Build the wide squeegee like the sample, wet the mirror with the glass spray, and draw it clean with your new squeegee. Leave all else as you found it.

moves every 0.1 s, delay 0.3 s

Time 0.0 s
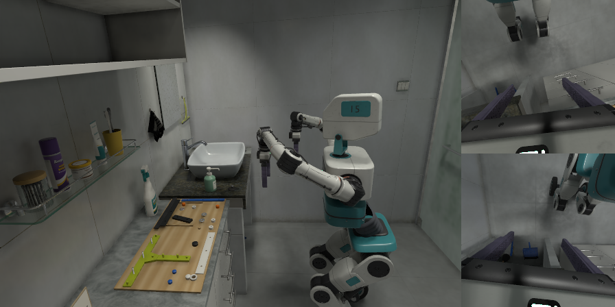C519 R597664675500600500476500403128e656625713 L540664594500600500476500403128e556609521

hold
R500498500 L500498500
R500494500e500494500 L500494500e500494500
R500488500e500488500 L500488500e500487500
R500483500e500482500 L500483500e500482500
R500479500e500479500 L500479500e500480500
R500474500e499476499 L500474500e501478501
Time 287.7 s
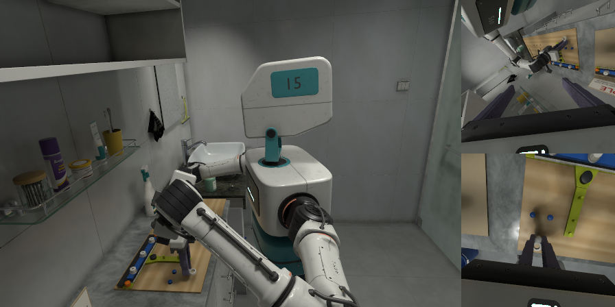C519 R451681454500600500511500599018e453618529 L460588407472548583468577445128e535597322

R494491537500501499500
R494502538
R494510533
R496517522
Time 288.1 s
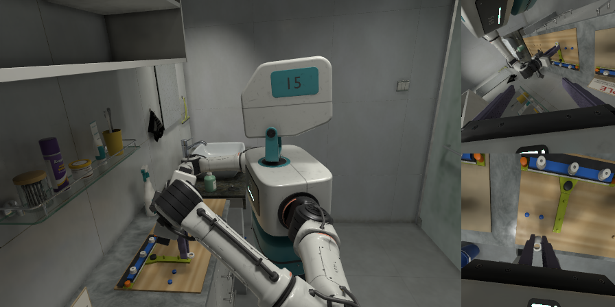C519 R451670460500600500511500599018e454612537 L460588407472548583468577445128e535597322

R498522512
R499524505
R499521501
R500516500
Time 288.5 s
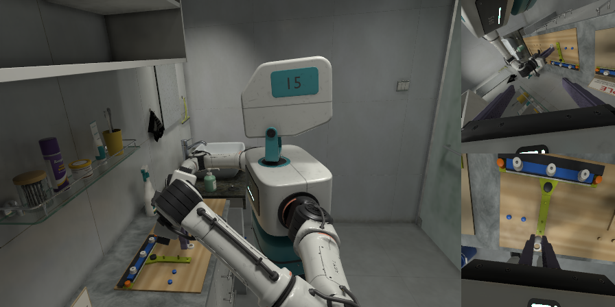C519 R448673476501600499512501599018e459613550 L460588407472548583468577445128e535597322

R500511500
R500506500
R500502500
hold
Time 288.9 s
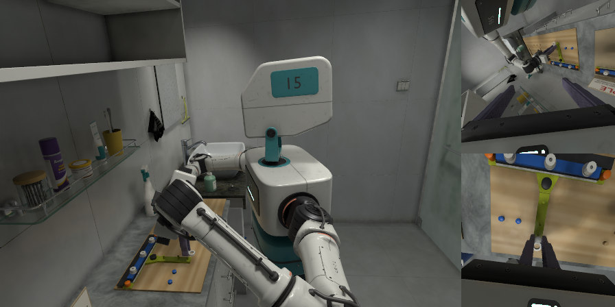C519 R448682477501600500512500599018e460618551 L460588407472548583468577445128e535597322

R500500500
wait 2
R499501500
R498502499500501501500
R498503499
R499504499
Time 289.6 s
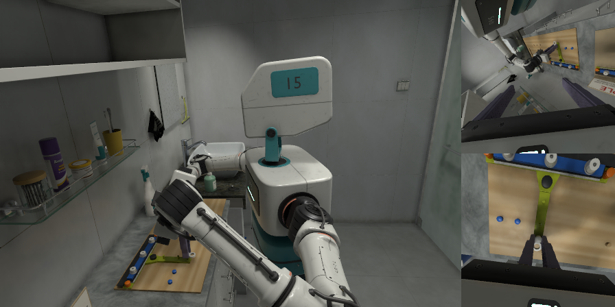C519 R448683477500600500512500599018e460618551 L460588407472548583468577445128e535597322

R500505500
R500505500
R500505500
R500507500
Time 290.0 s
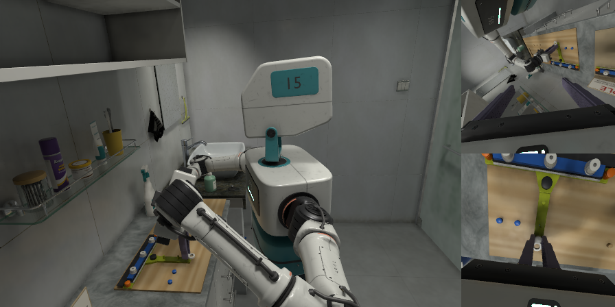C519 R447684477500600500513500599018e460619551 L460588407472548583468577445128e535597322

R500509500
R500500500
hold
hold
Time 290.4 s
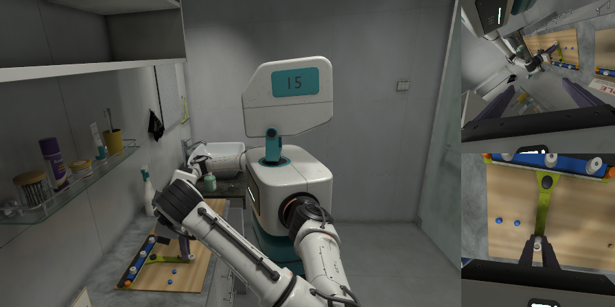C519 R447685477499600500513500599018e460619551 L460588407472548583468577445128e535596322

hold
hold
hold
R500501500
